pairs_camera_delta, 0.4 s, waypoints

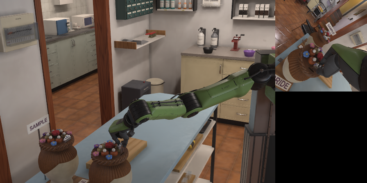R -65 211 1325, 13 77 62, -89 -18 42, 0, tips 15 34 125, 16 55 126, 7 44 67, -10 41 60. Base. Camera 1734, -3 -94 -33

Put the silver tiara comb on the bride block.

position x=+0 y=+6 z=+1 rotation rx=-0.3 ry=+0.3 rz=+0.6 grip=+1 thumb thumb_x=+1 thumb_y=+5 thumb_z=-1 index index_x=+1 index_y=-5 index_z=-1 middle middle_x=+0 middle_y=+0 middle_z=+0 ring ring_x=+0 ring_y=+0 ring_z=+0
